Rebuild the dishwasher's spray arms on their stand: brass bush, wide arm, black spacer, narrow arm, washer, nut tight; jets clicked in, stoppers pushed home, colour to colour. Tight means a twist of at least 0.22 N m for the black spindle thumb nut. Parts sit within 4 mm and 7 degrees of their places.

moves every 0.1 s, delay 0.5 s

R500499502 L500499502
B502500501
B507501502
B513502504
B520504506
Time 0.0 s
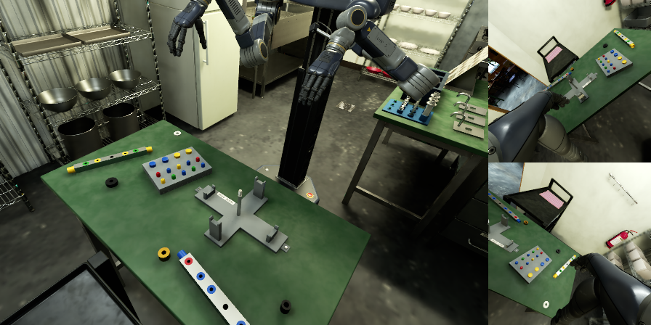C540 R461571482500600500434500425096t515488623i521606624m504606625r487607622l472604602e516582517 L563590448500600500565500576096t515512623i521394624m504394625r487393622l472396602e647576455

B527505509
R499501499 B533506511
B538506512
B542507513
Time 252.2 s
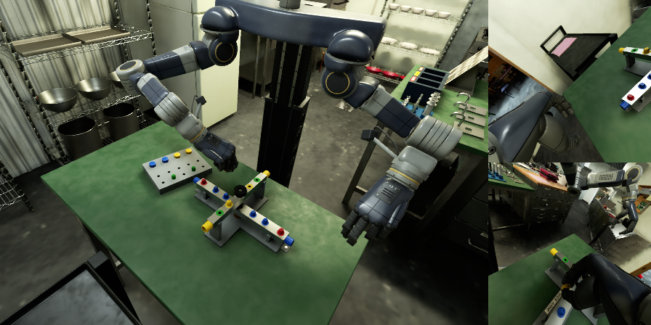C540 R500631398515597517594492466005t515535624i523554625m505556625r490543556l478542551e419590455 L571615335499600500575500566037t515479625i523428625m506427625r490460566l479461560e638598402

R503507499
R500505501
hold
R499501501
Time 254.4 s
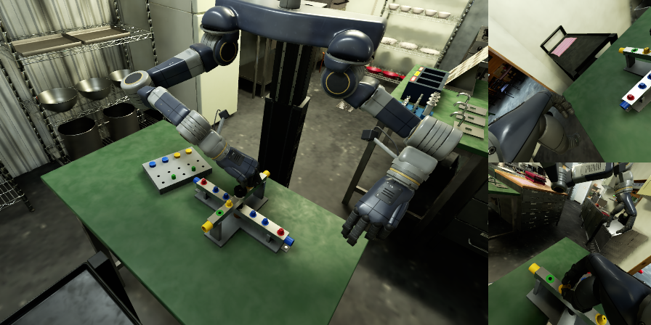C540 R514635390521596520591489460004t515535624i523554625m505555625r490543556l478542551e426593444 L572615335499600500575500566037t515479625i523428625m506427625r490460566l479461560e638598402

R503501506487500510500t501517494i498492497m500490495e495481497
R503502507487500509500e496484498
R502501505492500506500i497491496m500489494
R500500503497500502500t501518493
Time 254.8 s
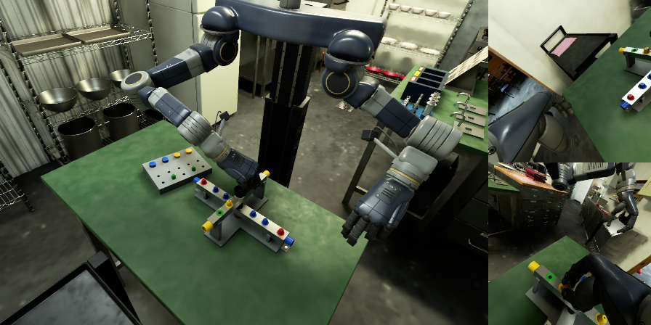C540 R514636390517597515591490460004t514535624i524553625m505556625r490543556l478542551e425592444 L572615335499600500575500566037t515479625i523428625m506427625r490460566l479461560e638598402

Rt501519493
hold
Rt501515495i498492497m500491496
R500501501t500505499i499497499m500497499
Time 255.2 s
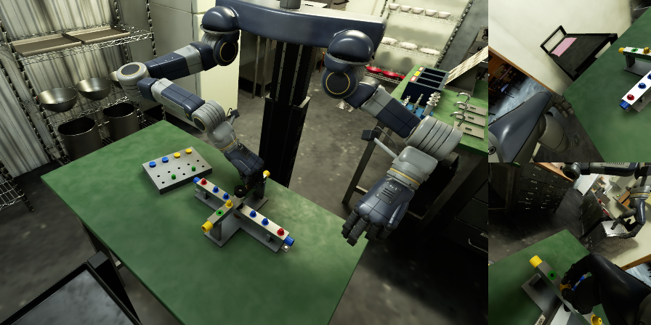C540 R515637391505600499592496461004t514535624i524553625m505556625r490543556l478542551e424586444 L572615335499600500575500566037t515479625i523428625m506427625r490460566l479461560e638598402

Rt500499500i500501500m500501500
R500501502t500498500i500502500m500502500
Rt500497500i500503500m500503500
Rt500496500i500504500m500504500
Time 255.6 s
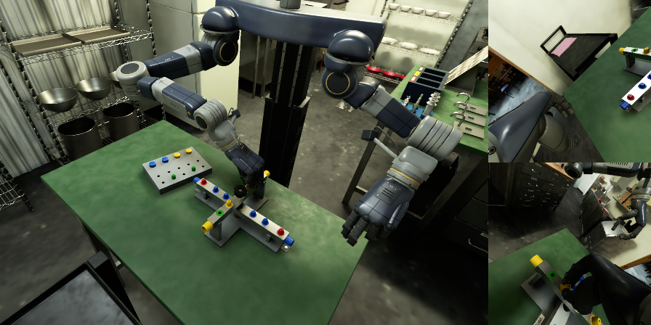C540 R515637391504600498592496461004t514535624i523553625m505556625r490543556l478542551e423585443 L572615335499600500575500566037t515479625i523428625m506427625r490460566l479461560e638598402

R499498501t501494500i500511500m500509500r500500503l500498504
R499493501t501496500m501507500r500499504l500499503
R499488501r500498507l501498506
R495488502i500502500r500499504l501499504
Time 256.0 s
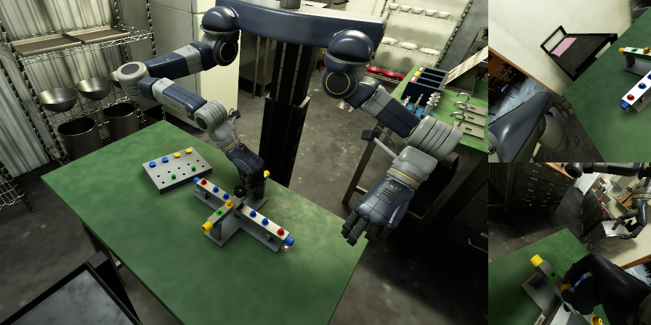C540 R515638391504600498592496461010t514533624i523556625m505558626r490543556l478542551e424586443 L572615335499600500575500566037t515479625i523428625m506427625r490460566l479461560e638598402

R489492502r500501503l501499504
R487496501r500500502
R487499501r500500502l500500502
R492502501
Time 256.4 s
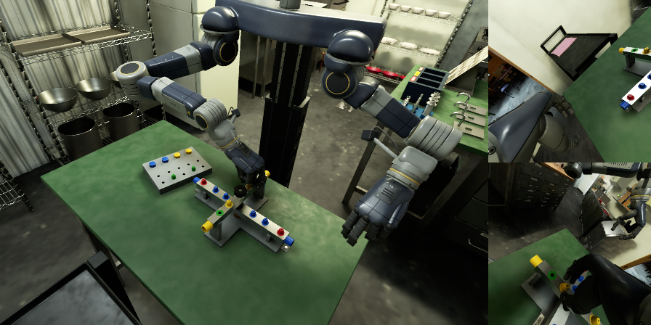C540 R515635391504600498592496461024t515528624i523566625m506566626r490541561l478540555e423584443 L572615335499600500575500566037t515479625i523428625m506427625r490460566l479461560e638598402

R497503501r500499501
R500504501
R500505501r500499501
R499505502e500499500
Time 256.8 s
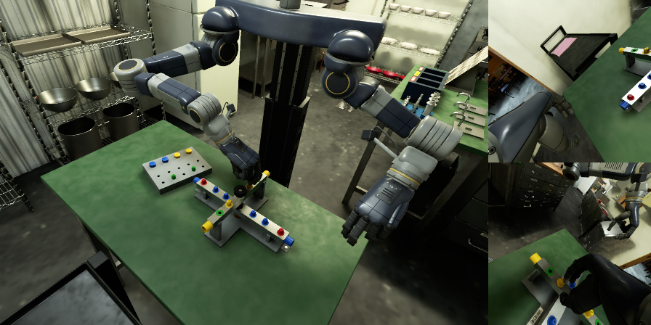C540 R510633391504600498592496461025t515527624i523567625m506567626r490541564l479539559e421584447 L571615335499600500575500566037t515479625i523428625m506427625r490460566l479461560e638598402

R498506502
R497508502
R497510502
R496512502i501502501
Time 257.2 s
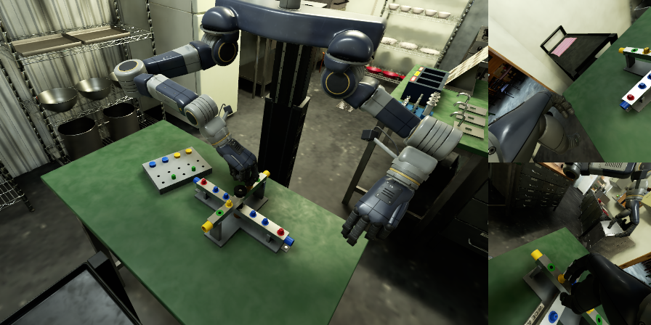C540 R509634391504600498592495461024t515527624i523566625m506567626r490540566l478539560e421586448 L572615335499600500575500566037t515479625i523428625m506427625r490460566l479461560e638598402

R496514503i501503502
R495515503
R495517503
R495518503
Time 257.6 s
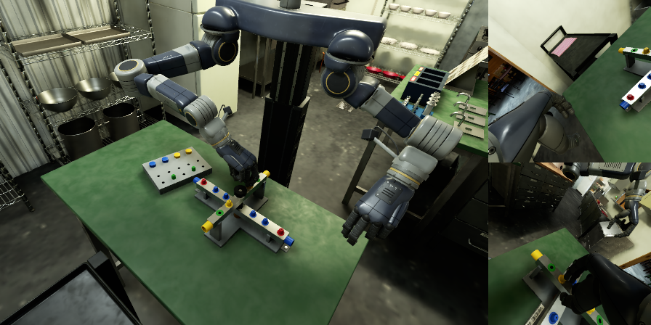C540 R509635391505600498592494461024t515527624i523565624m506567626r490540566l478539560e421585448 L572615335499600500575501566037t515479625i523428625m506427625r490460566l479461560e638598402

Ri501504503
hold
Ri501505503
R495517503t500495500i501510502m500504499
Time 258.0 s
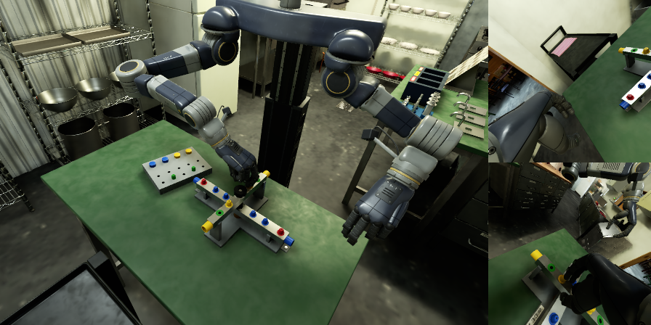C540 R509635391507600497592492461024t515527624i524565624m506567626r490540566l478539560e420587449 L572615335499600500575501566037t515479625i523428625m506427625r490460566l479461560e638598402

R495515503i501512502
R495510503i501512502m500504500
R496500503i501511502
R496490505501501504500i501509502
R487485513501505503500e489484513
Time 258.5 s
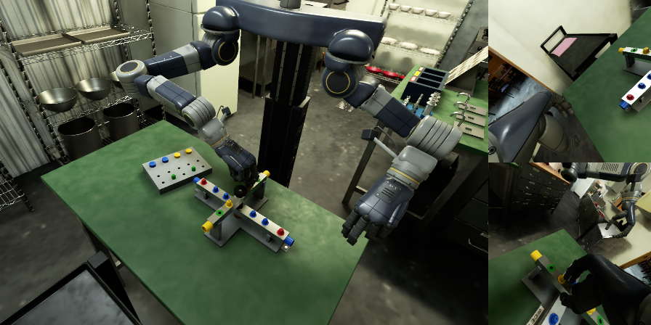C540 R509635391508600497592491461024t515527624i524565625m506567626r490540566l478539560e420587450 L572615335499600500575501566037t515479625i523428625m506427625r490460566l479461560e638598402

R474487523500509502500i499496499e482487533
R466495530500511501500i499493498e481493547
R463501532500513501500e483495555
R462507532501513501500e488500560
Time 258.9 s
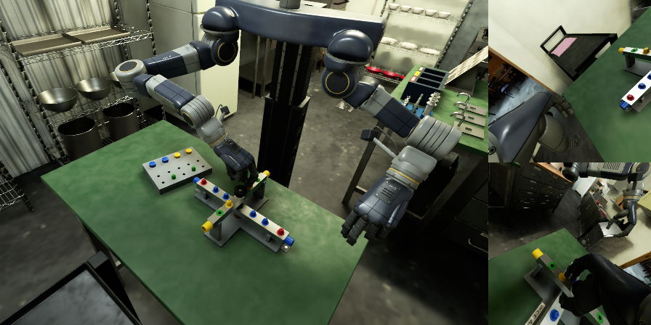C540 R507634392505600498592494461036t515522624i524576627m506571625r490540566l478539560e420585450 L571615335499600500575500566037t515479625i523428625m506427625r490460566l479461560e638598402

R463510531501513501500e494501562
R464512530501513501500e500501563
R465515530501513501500e507501562
R467517528501512501500
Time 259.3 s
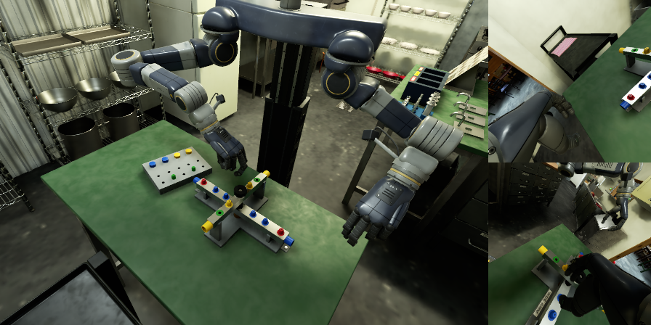C540 R496630402503600498585496448035t515522624i524573626m506571625r490540566l478539560e412581469 L572615335499600500575501566037t515479625i523428625m506427625r490460566l479461560e638598402

R471517525501510501500
R477516520501508501500
R482515515501506500500
R489513509501503500500
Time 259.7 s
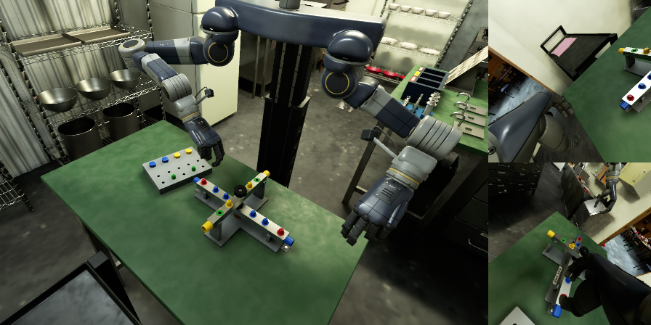C540 R479635416501600498573498432034t515522624i524571625m506571625r490540566l478539560e412582498 L571615335499600500575500566037t515479625i523428625m506427625r490460566l479461560e638598402

R496511504
R499507501500501501500
R500504501
R500502501500500500500
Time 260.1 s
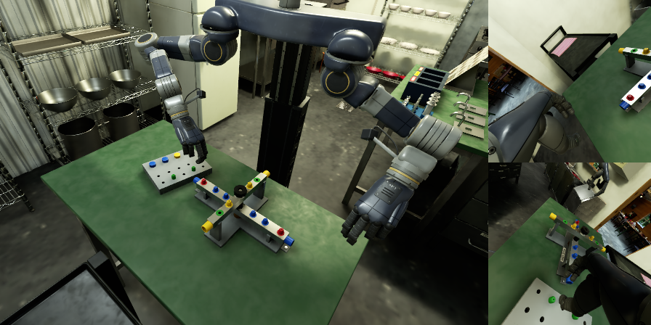C540 R467642426501600499562499422034t515522624i524571625m506571625r490540566l478539560e419583517 L571615335499600500575500566037t515479625i523428625m506427625r490460566l479461560e638598402

hold
hold
hold
hold
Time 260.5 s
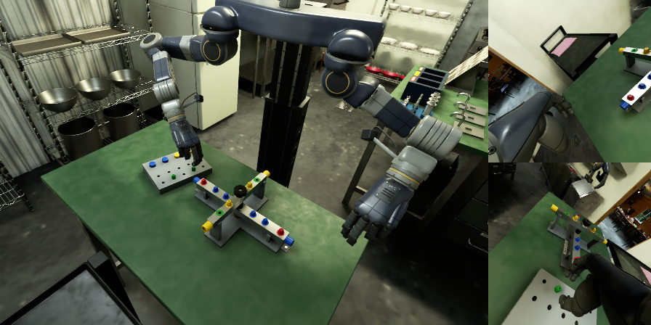C540 R465647427500600500560500420034t515522624i524571625m506571625r490540566l478539560e420585518 L571615335499600500575500566037t515479625i523428625m506427625r490460566l479461560e638598402

R501500501
hold
R501500500
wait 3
R500508502t500504500i500496500m500495500
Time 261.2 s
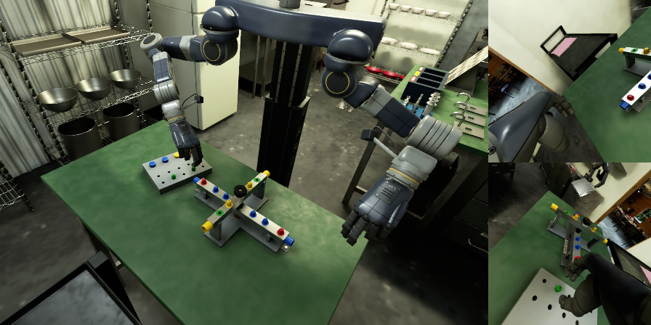C540 R465647427500600500560500420034t515522624i524571625m506571625r490540566l478539560e420585518 L571615335499600500575500566037t515479625i523428625m506427625r490460566l479461560e638598402

R500516502
R500517501t500504500i500496500m500495500
R501514501t500504500i500496500m500495500
R500511501i500496500m500495500
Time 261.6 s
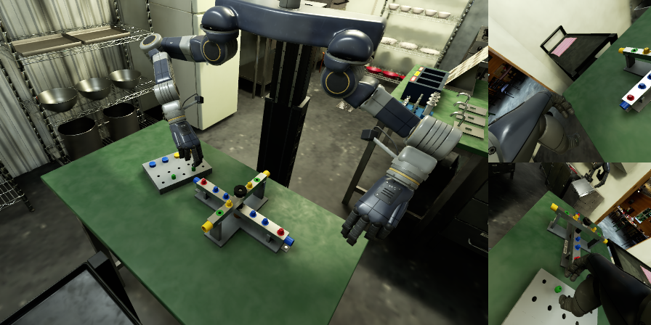C540 R465647427500600500560500420034t515522624i524571625m506571625r490540566l478539560e420585517 L571615335499600500575500566037t515479625i523428625m506427625r490460566l479461560e638598402

R500507501t500504500i500496500m500495500e499501497
Rt500504500i500496500m500495500
Rt500504500i500496500m500495500
Rt500504500i500495500m500495500
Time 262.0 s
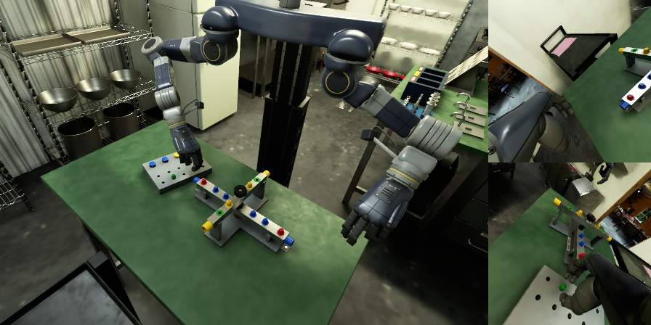C540 R465654427500600500560500420024t515527624i524566625m506565625r490540566l478539560e421589517 L571615335499600500575500566037t515479625i523428625m506427625r490460566l479461560e638598402

R500500501t500504500i500495500m500495500
Rt500504500i500495500m500500499
Rt500499500i500495500m500500499
Rt500505498i499498499m500495498
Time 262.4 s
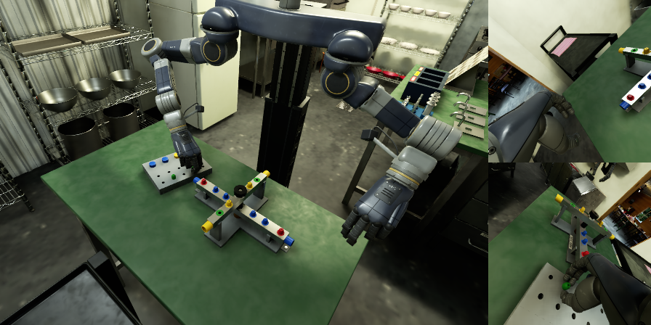C540 R465656427500600500561500420014t515531624i524561625m506559626r490540566l478539560e420589517 L571615335499600500575500566037t515479625i523428625m506427625r490460566l479461560e638598402

Rt501513496i498495498m500491497r500500497l501500498
Rt502517495i498494497m500491497
R500500501i499493497m499491496r500500497l501501497
Ri499492497r500500497
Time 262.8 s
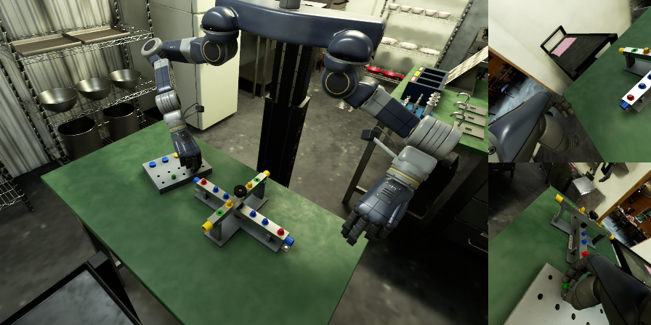C540 R465656427500600500560500420009t515533625i524557626m506558625r490540566l478539560e420589517 L571615335499600500575500566037t515479625i523428625m506427625r490460566l479461560e638598402

R500497501t501514495l501500497
R501493501r500500497l500500498
R502487500
R505481498500499500500r500501497l500500498
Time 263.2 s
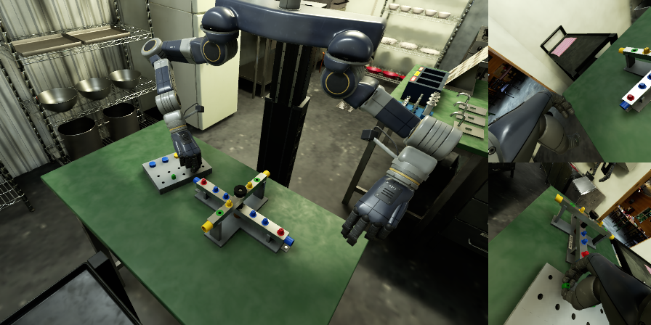C540 R465656427500600500560500420006t515536624i524557625m507556626r490540563l479539557e420589517 L571615335499600500575500566037t515479625i523428625m506427625r490460566l479461560e638598402

R514477493501498498500
R525475488502496497500r500501498l500501498
R533476482503495496500
R538477479503495495500e486501445
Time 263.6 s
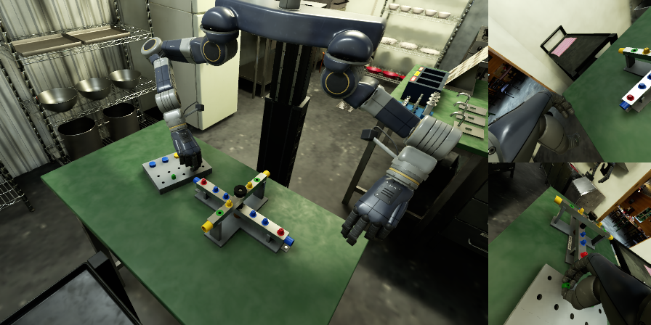C540 R466653427500600500560500420005t515536624i524557625m506555625r490540560l479540555e420588517 L571615335499600500575500566037t515479625i523428625m506427625r490460566l479461560e638598402

R542479478503495494500r500501499l500501499e491501439
R544481477504494494500e496502435
R545484477504494494500e503503434
R546486477503494495500i498491496r499501499e509503436
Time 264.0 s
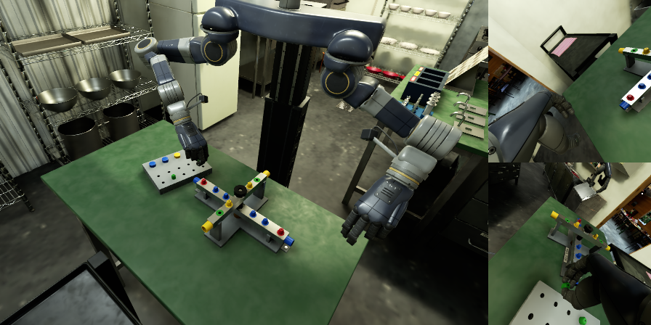C540 R476643421504600503565499424005t515536624i524557625m506555625r490541558l478541552e415587504 L571615335499600500575500566037t515479625i523428625m506427625r490460566l479461560e638598402

R544490477503494495500t501515495e514503441
R541493478504494495500t501514496i498491497r500501499l500500499e517504448
R536496482503495495500t501516494e519505458
R529500486502496496500t501514495m500493497e517505469
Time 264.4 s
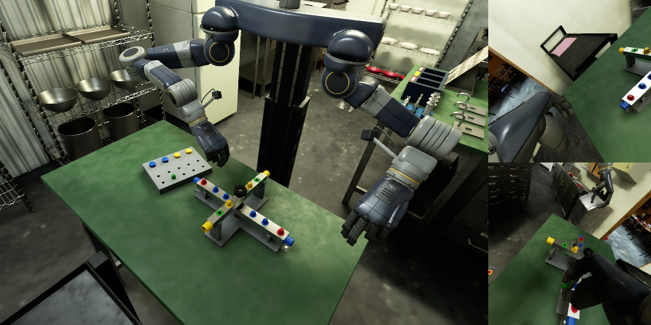C540 R493635412512599509570498429005t515536624i524557625m506555625r490542557l478541552e412587483 L571615335499600500575500566037t515479625i523428625m506427625r490460566l479461560e638598402

R519504491501498497500
R510507496500499498500
R503507499
R500505501500500500500
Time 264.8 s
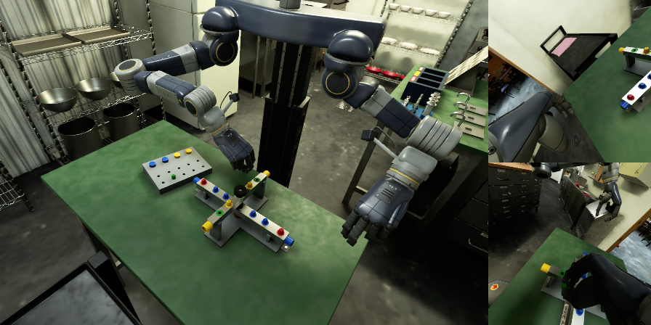C540 R514631401518597517577497436005t515536624i524557625m506555625r490543556l478542551e420588452 L572615335499600500575500566037t515479625i523428625m506427625r490460566l479461560e638598402

hold
hold
hold
hold
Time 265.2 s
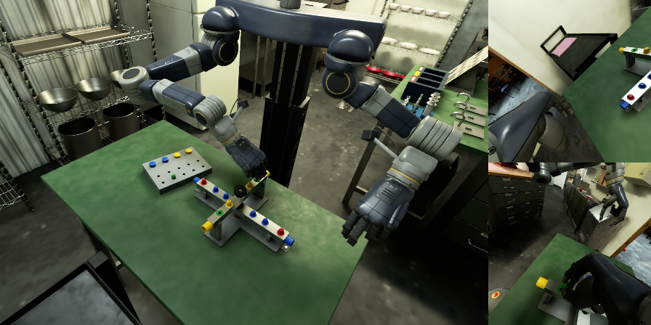C540 R520633398520596519578496438005t515536624i524557625m506555626r490543556l478541551e423591446 L572615335499600500575500566037t515479625i523428625m506427625r490460566l479461560e638598402

hold
R499499502
hold
R499499502
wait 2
R500502501
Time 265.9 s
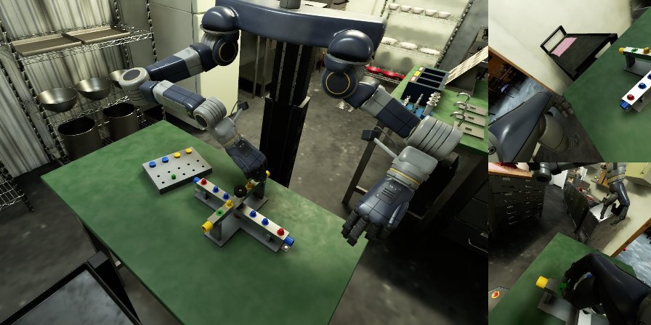C540 R520634398520596519578496438005t515536624i524557625m506555626r490543556l478541551e423591447 L572615335499600500575500566037t515479625i523428625m506427625r490460566l479461560e638598402

R500503501
R500504501
R500504501
R499502500499500501500
R499501500498500502500
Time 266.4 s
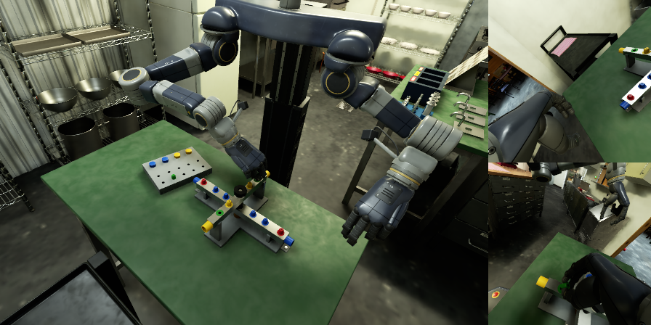C540 R519634398520596519578496438005t515536624i524557625m506555626r490543556l478541551e423591447 L572615335499600500575500566037t515479625i523428625m506427625r490460566l479461560e638598402

R500501502493500505500
R502500505488500509500
R504501507487500510500
R504501507487500509500e503489491
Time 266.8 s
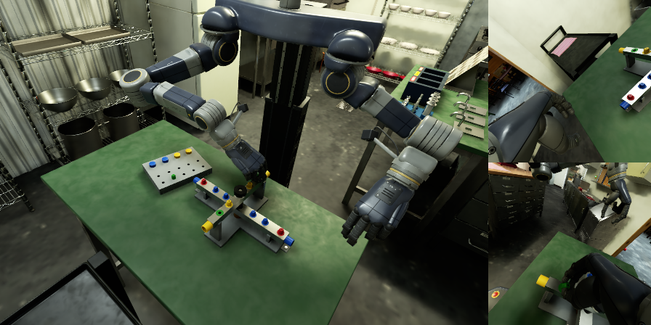C540 R519636398520596519578496438005t515536624i524557625m506555626r490543556l478541551e424592447 L572615335499600500575500566037t515479625i523428625m506427625r490460566l479461560e638598402

R502501505492499506500i497490496
hold
hold
R500499502
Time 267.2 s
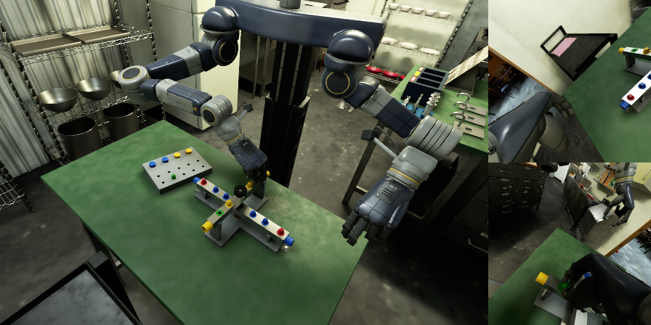C540 R520636398510599507579496438005t515536624i524557625m506555626r490543556l478541551e423590445 L572615335499600500575500566037t515479625i523428625m506427625r490460566l479461560e638598402

Rt501510497i499493497m500495498
R500501502t500504499i500497499m500498499
Rt500499500i500501500m500501500
R499501501t500498500i499502500m500502500
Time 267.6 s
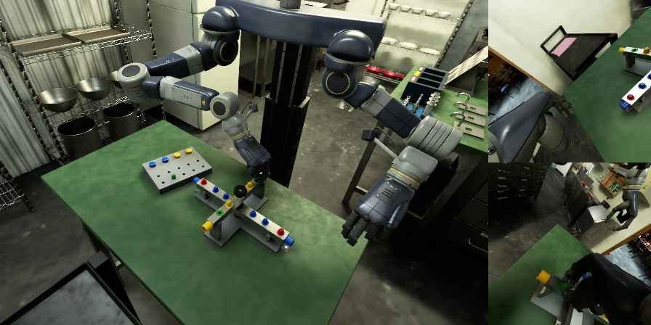C540 R520637399503600498579496439005t515536624i524557625m506555626r490543556l478541551e424586443 L572615335499600500575500566037t515479625i523428625m506427625r490460566l479461560e638598402

Rt500497500i499503500m500503500
Rt500496500i500504500m500504500
R500498502t500494500i500508500m500511499r500498504l501499504
R500493502m500509499r500499504l500499503
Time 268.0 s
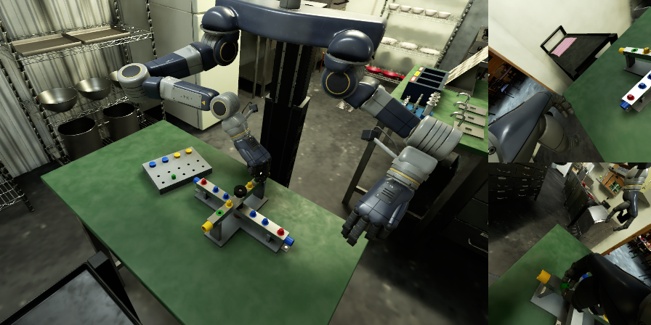C540 R520637399503600498579496439007t515535624i524557625m506556626r490543556l478541551e424587443 L572615335499600500575500566037t515479625i523428625m506427625r490460566l479461560e638598402

R499488501i500504500m500505500r500498507l501498505
R495489503l500499503
R491493505i500499500r500500504
R488497505r500500502l501500502
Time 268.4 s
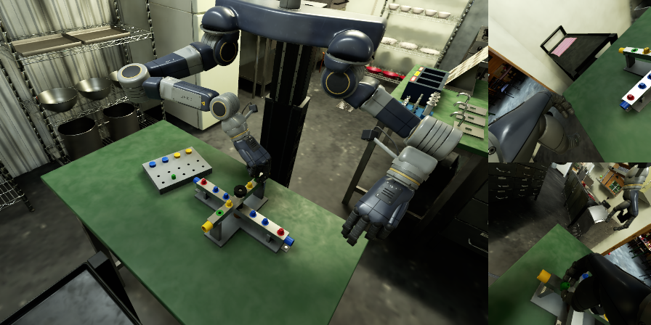C540 R520637399503600498579496439015t515531624i524562626m506560626r490543556l478541551e424587443 L572615335499600500575500566037t515479625i523428625m506427625r490460566l479461560e638598402

R488499505r500500502l501500502
R493501503r500500502
R498503501l500500502
R500504501r500500501
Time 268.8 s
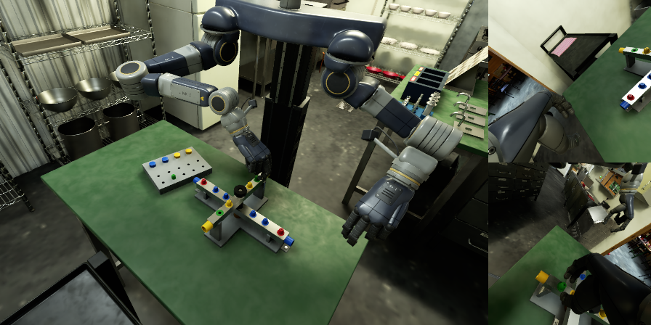C540 R518633400503600498579496439025t515528624i524567626m506567626r490540563l478539556e422585445 L572615335499600500575500566037t515479625i523428625m506427625r490460566l479461560e638598402

R500504501
R499505502
R497506502i500501500
R497508503
